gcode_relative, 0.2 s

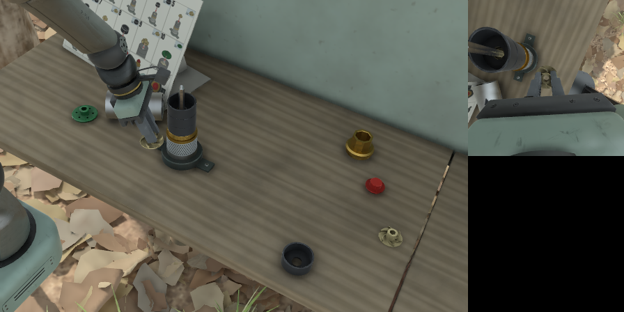R 395 -121 141, 15 -31 -94, -91 -42 0, 18. Base. Camera -306 -671 967, 63 31 -71, 50 -87 6

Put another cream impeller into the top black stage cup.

G91 G1 X14.4 Y-2.0 Z46.0 A0.4 B0.1 C1.7 S0.2
